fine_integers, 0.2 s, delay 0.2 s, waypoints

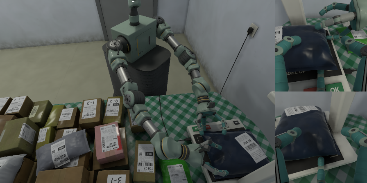R 801 -351 107, 76 53 -38, 35 -82 -46, 97, tips 0 -56 146, 49 28 146, -50 28 146. L 725 -250 113, 63 -70 -33, -53 -70 47, 96, tips 0 56 147, 49 -29 147, -48 -29 146. Camera 725 -704 798, -49 47 -73, 74 67 -7
80061,-35117,10676,-22001,-1008,-12465,9741,0,-5608,14627,4914,2847,14642,-4972,2836,14584,72509,-25030,11300,20721,-3302,11614,9628,0,5625,14657,4883,-2859,14661,-4761,-2869,14650

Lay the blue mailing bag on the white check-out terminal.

76286,-39873,13676,-21976,-1018,-12485,9736,0,-5626,14672,4912,2849,14657,-4922,2884,14678,66263,-22583,14300,20699,-3276,11599,9549,0,5686,14653,4918,-2860,14648,-4715,-2699,14646
